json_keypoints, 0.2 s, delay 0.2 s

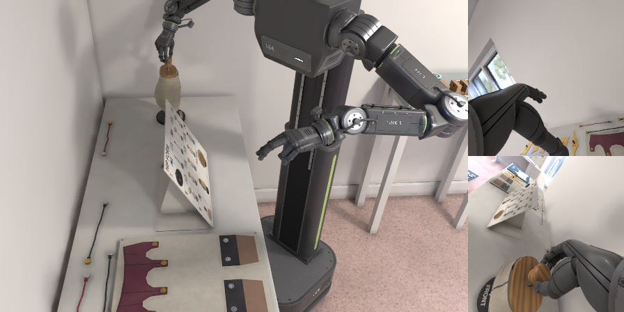R 100 -622 292, 0 0 -100, 93 36 0, 26, tips 12 19 104, 20 59 105, 4 58 105, -8 36 47, -18 35 42. L 470 260 463, 50 -35 -79, -81 14 -57, 81, tips 13 10 103, 20 -89 104, 5 -89 105, -8 -33 56, -18 -33 50. Base. Camera 1168 784 1124, -58 -54 -60, -70 71 4
{"right": {"points": [99.7, -621.3, 411.6, 78.1, -630.1, 291.7, 121.2, -613.2, 291.6], "thumb": [11.9, 19.1, 104.2], "index": [19.5, 58.5, 105.0], "middle": [4.5, 57.6, 104.6], "ring": [-8.1, 36.2, 47.2], "little": [-18.4, 34.8, 42.5]}, "left": {"points": [410.2, 301.8, 558.4, 429.6, 267.0, 434.5, 510.9, 252.8, 492.0], "thumb": [12.8, 10.3, 103.2], "index": [19.7, -89.1, 104.3], "middle": [5.2, -89.2, 105.4], "ring": [-8.5, -33.4, 55.6], "little": [-17.7, -32.7, 49.9]}, "base": [0.0, 0.0, 0.000]}

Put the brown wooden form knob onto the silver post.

{"right": {"points": [99.9, -621.8, 398.9, 85.0, -627.9, 278.9, 114.7, -616.3, 278.9], "thumb": [13.5, 38.0, 99.2], "index": [18.2, 47.6, 102.2], "middle": [4.5, 49.8, 101.8], "ring": [-8.2, 35.6, 46.9], "little": [-18.2, 34.8, 42.4]}, "left": {"points": [410.3, 301.8, 558.4, 429.6, 266.9, 434.6, 510.9, 252.8, 492.0], "thumb": [12.7, 10.0, 103.7], "index": [19.7, -88.7, 104.4], "middle": [5.2, -89.4, 105.4], "ring": [-8.6, -33.4, 54.9], "little": [-17.4, -32.7, 49.9]}}
